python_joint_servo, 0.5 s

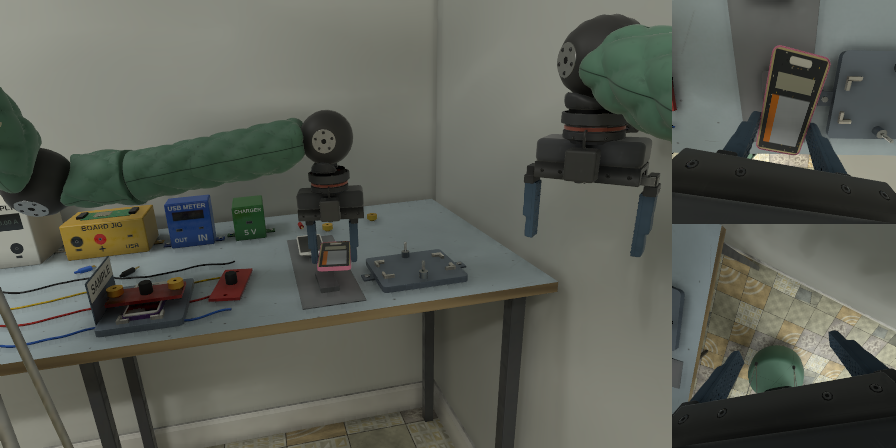R joints 33 39 -42 108 51 -104 45, 700 -238 921, 0 0 -100, 0 -100 0, 110. L joints 29 34 -51 108 43 -99 93, 648 140 824, 0 0 -100, 65 -76 0, 58. Torso joints 835. Base. Camera 113 -374 1131, 69 65 -32, 67 -74 -6
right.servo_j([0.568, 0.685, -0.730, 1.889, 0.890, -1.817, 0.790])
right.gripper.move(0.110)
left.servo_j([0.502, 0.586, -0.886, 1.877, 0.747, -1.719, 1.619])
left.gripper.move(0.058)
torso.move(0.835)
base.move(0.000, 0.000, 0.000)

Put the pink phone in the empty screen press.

right.servo_j([0.567, 0.686, -0.729, 1.893, 0.891, -1.819, 0.791])
left.servo_j([0.729, 0.553, -1.074, 1.737, 0.875, -1.646, 0.799])
left.gripper.move(0.052)
